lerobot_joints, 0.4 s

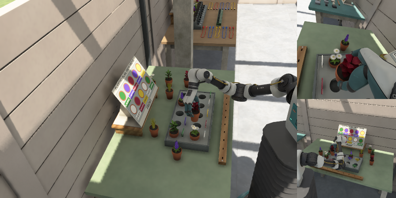R joints 35 43 101 82 -101 -9, 481 -314 124, -21 26 -94, 77 64 0, 52, tips 15 12 125, 23 79 125, 6 79 126, -10 42 56, -22 41 51. Torso joints 342. Base. Camera 757 853 1161, -1 -79 -61, -99 8 -9
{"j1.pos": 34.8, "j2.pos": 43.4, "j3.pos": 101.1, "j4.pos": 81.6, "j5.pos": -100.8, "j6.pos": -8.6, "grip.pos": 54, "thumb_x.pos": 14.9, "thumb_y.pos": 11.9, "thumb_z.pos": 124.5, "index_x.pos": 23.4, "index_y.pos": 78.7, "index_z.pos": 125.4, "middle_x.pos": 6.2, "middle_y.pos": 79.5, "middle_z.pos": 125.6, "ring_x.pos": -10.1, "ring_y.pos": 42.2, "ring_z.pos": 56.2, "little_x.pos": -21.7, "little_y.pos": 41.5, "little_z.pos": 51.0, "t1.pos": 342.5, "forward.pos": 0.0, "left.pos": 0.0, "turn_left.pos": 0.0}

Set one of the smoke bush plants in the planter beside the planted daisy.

{"j1.pos": 26.9, "j2.pos": 45.8, "j3.pos": 101.2, "j4.pos": 82.6, "j5.pos": -94.3, "j6.pos": -13.0, "grip.pos": 39, "thumb_x.pos": 16.1, "thumb_y.pos": 22.5, "thumb_z.pos": 123.6, "index_x.pos": 22.9, "index_y.pos": 74.1, "index_z.pos": 125.0, "middle_x.pos": 6.2, "middle_y.pos": 74.5, "middle_z.pos": 124.6, "ring_x.pos": -10.6, "ring_y.pos": 41.7, "ring_z.pos": 56.8, "little_x.pos": -21.0, "little_y.pos": 40.7, "little_z.pos": 51.6, "t1.pos": 342.5, "forward.pos": -0.1, "left.pos": -0.2, "turn_left.pos": 0.0}
